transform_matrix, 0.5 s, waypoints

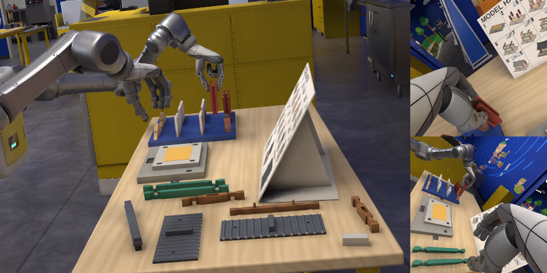R 556 -309 239, 16 23 -96, 55 79 28, 40, tips 14 23 134, 25 79 135, 6 79 136, -11 80 131. L 718 211 174, 1 0 -100, -100 6 -1, 4, tips 16 -37 133, 17 -65 135, 7 -48 68, -11 -46 60. Base. Camera 678 -1637 536, 0 96 -27, 99 -3 -11
right matrix: -0.820 0.550 0.157 0.556 0.572 0.788 0.226 -0.309 0.000 0.275 -0.961 0.239; gripper: 0.040; thumb: 0.014 0.023 0.134; index: 0.025 0.079 0.135; middle: 0.006 0.079 0.136; ring: -0.011 0.080 0.131
left matrix: -0.062 -0.998 0.010 0.718 -0.998 0.062 -0.002 0.211 0.002 -0.010 -1.000 0.174; gripper: 0.004; thumb: 0.016 -0.037 0.133; index: 0.017 -0.065 0.135; middle: 0.007 -0.048 0.068; ring: -0.011 -0.046 0.060
base: 0.000 0.000 0.000

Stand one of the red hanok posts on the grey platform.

right matrix: -0.820 0.550 0.158 0.556 0.572 0.788 0.227 -0.309 0.000 0.276 -0.961 0.239; thumb: 0.014 0.023 0.135
left matrix: -0.062 -0.998 0.013 0.676 -0.998 0.061 -0.009 0.090 0.008 -0.013 -1.000 0.155; gripper: 0.000; thumb: 0.020 -0.064 0.121; index: 0.022 -0.037 0.123
